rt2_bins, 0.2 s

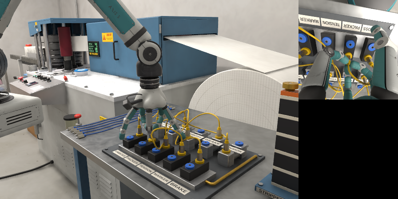R 355 -365 880, 2 1 -100, 90 43 2, 9, tips 0 -12 129, 89 -29 145, 8 9 130, -9 10 131, -98 -32 141. Base. Camera -289 -756 1189, 82 50 -26, 51 -86 -3

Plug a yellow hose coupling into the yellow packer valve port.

0 128 128 128 128 128 128 255 128 129 127 128 128 128 127 127 127 128 127 127 128 128 128 128 128 128
